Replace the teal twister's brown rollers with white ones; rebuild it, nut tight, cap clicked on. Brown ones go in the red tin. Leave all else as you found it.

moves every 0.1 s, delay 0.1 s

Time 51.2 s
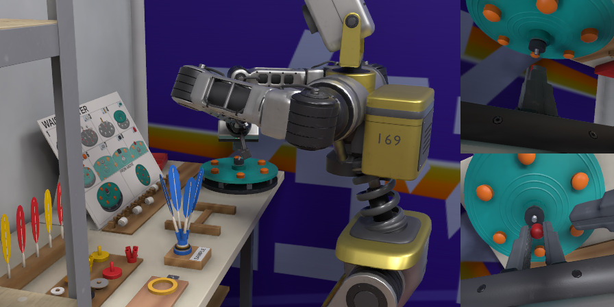C516 R503620671500600500465500406017e575567678 L504614659499562579400500499000e480553553

R499500499 B500500547
L499500499 B500500557
R499500499 L499500499 B500500565
B500500570
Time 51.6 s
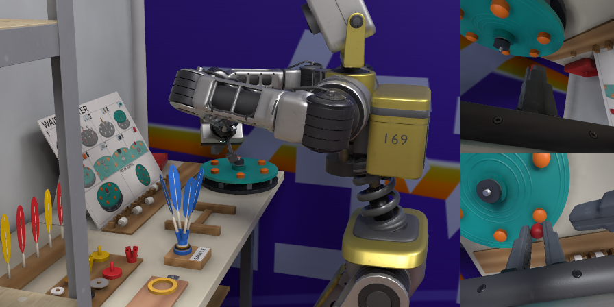C516 R484620657500600500481500402017e553567676 L486614646486562578402500482000e480553537

B500500573
B500500573
B500500570
B500500565
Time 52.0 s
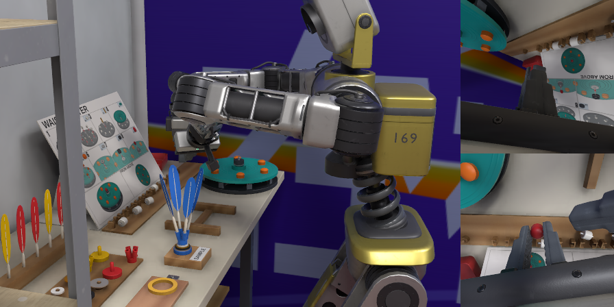C516 R462620635500600500503500400017e525567669 L466614624470562573408500461000e485553518

B500500556
B500500546
B500500533
R501500501 B500500520
